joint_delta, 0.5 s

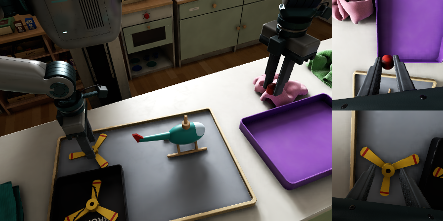R joints 102 19 -115 113 -87 66 3, 512 -42 756, 0 0 -100, 100 -4 0, 54. L joints 124 64 -125 95 103 -85 130, 576 496 899, 0 0 -100, 97 23 0, 26. Torso joints 564. Camera 1016 108 1349, -70 13 -71, 25 97 -6

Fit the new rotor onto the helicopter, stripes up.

R489500494498484493504500 L500500500500500500500474
